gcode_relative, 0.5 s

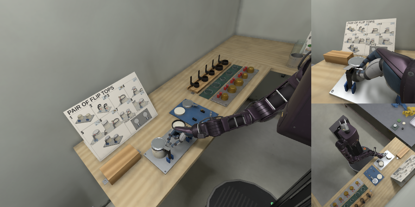R 437 169 893, 24 70 -67, 96 -11 24, 5, tips 13 27 105, 14 53 106, 5 37 56, -8 34 50, -18 34 46. Base. Camera 150 488 1512, 56 -51 -65, -74 -66 -12

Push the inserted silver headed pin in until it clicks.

G91 G1 X-2.1 Y-13.3 Z-1.0 A0.0 B0.0 C0.0 S5.9
M100 (thumb) -0.1 -1.2 -0.1
M100 (index) -0.8 -1.3 -0.1
M100 (middle) 0.1 -1.3 4.3
M100 (ring) 0.1 0.2 4.3
M100 (little) -0.6 0.0 1.9
